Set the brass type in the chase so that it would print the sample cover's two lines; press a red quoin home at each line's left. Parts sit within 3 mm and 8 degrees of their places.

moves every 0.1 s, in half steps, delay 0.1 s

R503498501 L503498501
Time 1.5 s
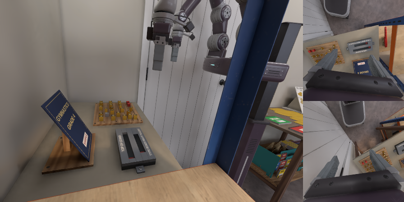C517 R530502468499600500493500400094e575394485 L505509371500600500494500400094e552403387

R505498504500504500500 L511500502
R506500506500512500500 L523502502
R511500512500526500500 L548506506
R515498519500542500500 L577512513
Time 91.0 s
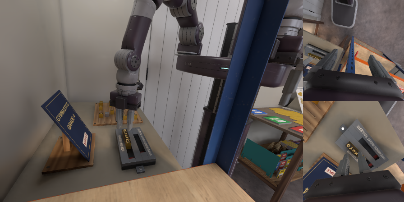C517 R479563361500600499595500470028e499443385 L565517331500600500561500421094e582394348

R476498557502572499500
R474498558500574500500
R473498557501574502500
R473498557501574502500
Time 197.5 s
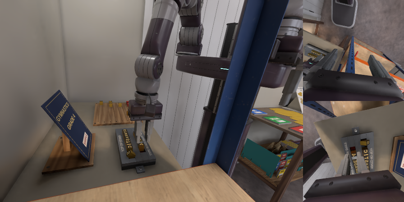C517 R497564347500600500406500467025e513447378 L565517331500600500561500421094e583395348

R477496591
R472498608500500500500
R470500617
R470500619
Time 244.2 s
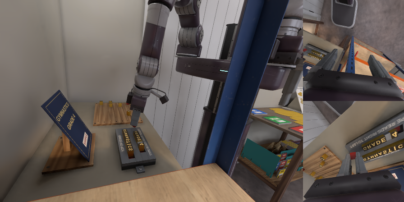C517 R487565375481597514495513401017e510443385 L565517331500600500561500421094e584395349

R498500501494494555500
R498500501494496555500
R497500499491496554500
R499500498489496551500
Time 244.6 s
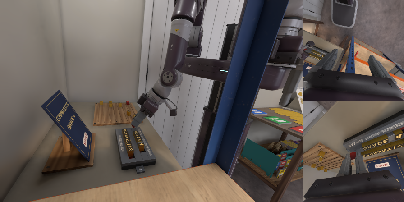C517 R487565375445583510494508401017e527452389 L565517331500600500561500421094e584395349

R499500498491496540500
R500498500493498529500
R501502502497500517500
R499510503
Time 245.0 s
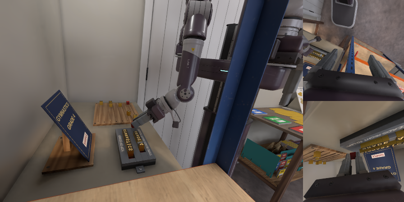C517 R487566374423564505494501400017e536462389 L565517331500600500561500421094e584395349

R499514503
R499512503
R501508502
R501504502
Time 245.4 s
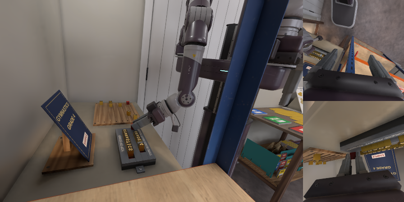C517 R487568374421562505494500400017e536466388 L565517331500600500561500421094e584395349

R500502500
hold
R501500502
hold
hold
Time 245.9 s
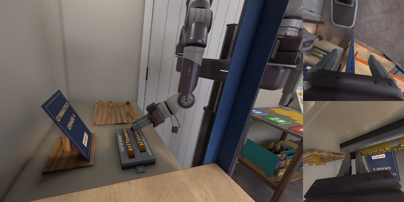C517 R487569374421561505494500400017e536467388 L565517331500600500561500421094e584395349

R501500502499500498510
R501500502499500498508
hold
hold
R501496502
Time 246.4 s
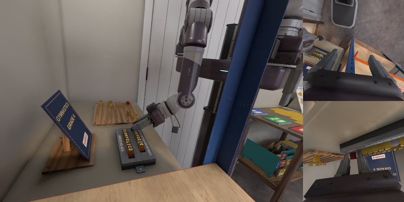C517 R487569374422562505494500400025e536467388 L565517331500600500561500421094e584395349

R504488502
R507478503500500500503
R508474502503500493500
R507474503504500485500
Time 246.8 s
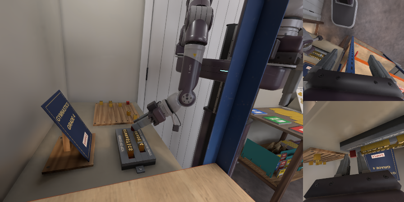C517 R488567374422562504494500400028e537465388 L565517331500600500561500421094e584395349

R502480503505502472500
R501486502507502464500
R501490502506502459500
R501492502504504456500
